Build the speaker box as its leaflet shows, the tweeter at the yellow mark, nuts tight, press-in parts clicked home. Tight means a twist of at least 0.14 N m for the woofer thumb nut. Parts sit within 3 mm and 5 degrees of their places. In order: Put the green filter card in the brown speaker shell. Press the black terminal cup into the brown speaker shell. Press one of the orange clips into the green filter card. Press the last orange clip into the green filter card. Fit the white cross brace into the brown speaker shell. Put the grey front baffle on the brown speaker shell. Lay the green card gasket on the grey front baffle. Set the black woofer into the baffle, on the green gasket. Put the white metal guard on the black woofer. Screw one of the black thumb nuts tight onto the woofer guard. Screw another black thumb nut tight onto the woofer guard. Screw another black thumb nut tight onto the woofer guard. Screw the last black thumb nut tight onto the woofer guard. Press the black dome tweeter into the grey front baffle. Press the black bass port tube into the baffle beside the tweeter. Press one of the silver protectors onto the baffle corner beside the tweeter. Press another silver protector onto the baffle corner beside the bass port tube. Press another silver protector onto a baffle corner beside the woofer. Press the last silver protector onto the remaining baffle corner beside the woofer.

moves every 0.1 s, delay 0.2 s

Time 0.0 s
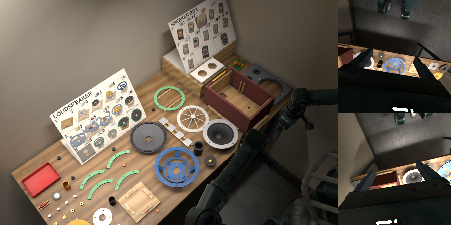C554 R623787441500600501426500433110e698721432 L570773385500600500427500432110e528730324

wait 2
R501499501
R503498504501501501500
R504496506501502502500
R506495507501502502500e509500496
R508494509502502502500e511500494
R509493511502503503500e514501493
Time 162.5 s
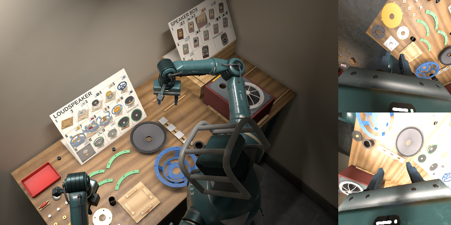C554 R491779464500600500400500501062e552747487 L431782342500600500519500598026e452753271

B513528563
B511525555
B509521546
B507515534
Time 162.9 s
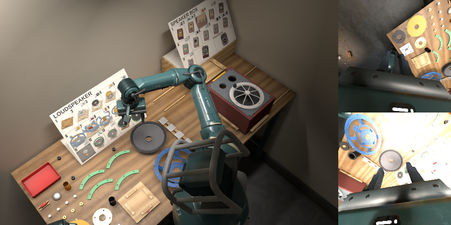C554 R462779442501600500401501483062e524747478 L426782311500600500500500600026e459753249

B504509521
hold
hold
hold
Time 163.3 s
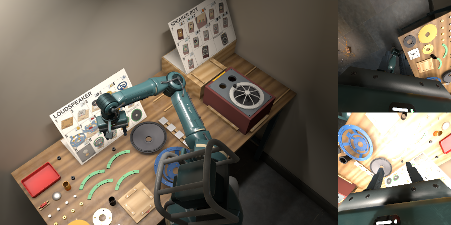C554 R448779426500600500404501472062e505747468 L426782292500600500489500599026e466753234

hold
hold
hold
hold
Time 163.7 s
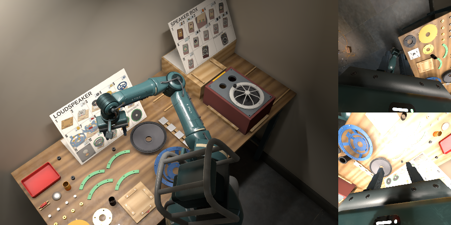C554 R448779427500600500404500472062e505747469 L427782293500600500490500599026e466753234

R488508498500504500469
R475517495500508500500
R464525493500511500500
R458528492500512500500
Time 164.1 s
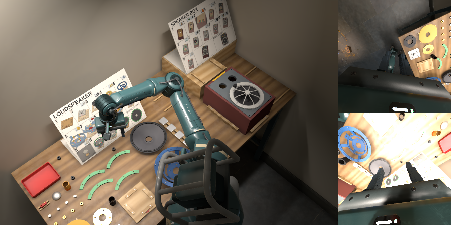C554 R445782426500600500403500476056e504748468 L427782293500600500490500599026e466753234

R455530491500513501500
R455530491500514501500
R455531491500514501500e468507476
R454531491500514501500e468508473
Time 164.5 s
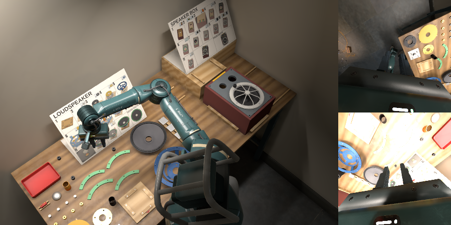C554 R425795422501600500400501497031e488751459 L427782293500600500490500599026e466753234

R454531491500514501500
R456531491500513501500
R458535492500513501500
R462538493501512501500
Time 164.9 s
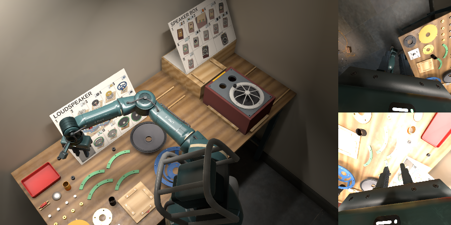C554 R408807419501600500401501515031e478754450 L427782293500600500490500599026e466752234

R468543494501510501500
R473547494500508501500
R481550496500505501500
R488550498500503501500
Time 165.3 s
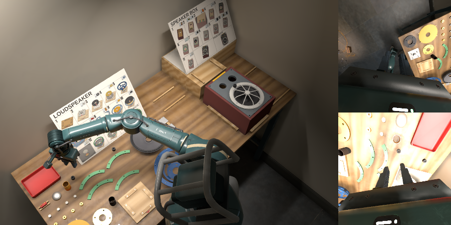C554 R391827415501600500405501532031e464767430 L427782293500600500490500599026e466752234

R494542500
R498532500
R500517500
R500506500
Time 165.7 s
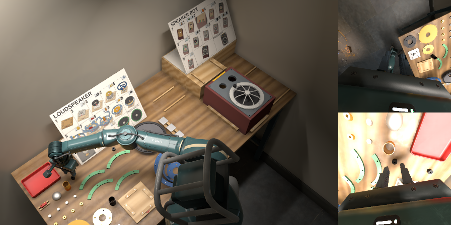C554 R388845415500600500406500535031e461778422 L427782293500600500490500599026e466752234

hold
hold
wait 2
R500508500500499500500
R500516500500497500500
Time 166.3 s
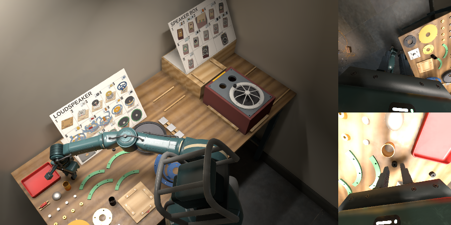C554 R388846415500600500406500535031e461779422 L427782293500600500490500599026e466752234

R501520500
R500516500
R500509500
hold
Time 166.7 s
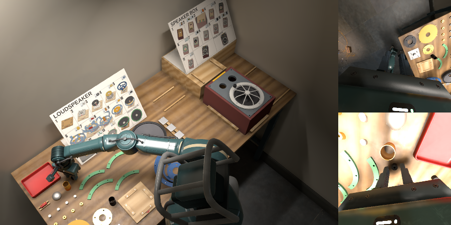C554 R388852415500600500405500532031e461782420 L427782293500600500490500599026e466752234

hold
R500500500500500500469
R500500500
hold
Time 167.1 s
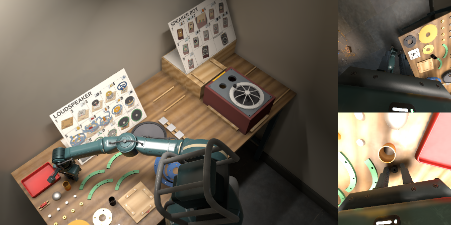C554 R388854415500600500405500532031e461784419 L427782293500600500490500599026e466752234

hold
R500498500
R500488500
R500477501
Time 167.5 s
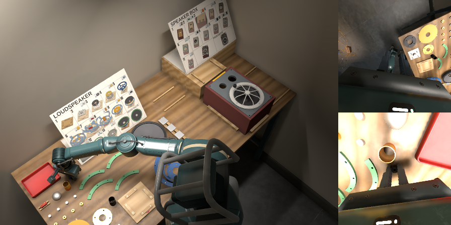C554 R388854415500600500405500532017e461784419 L427782293500600500490500599026e466752234

R500468501
R500464500
R500461500
R500462500
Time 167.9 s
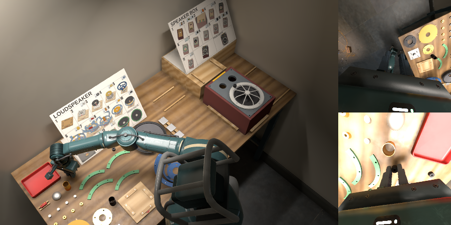C554 R388843415500600500405500532017e462778423 L427782293500600500490500599026e466752234

R500469500
R500476500
R500487500
hold
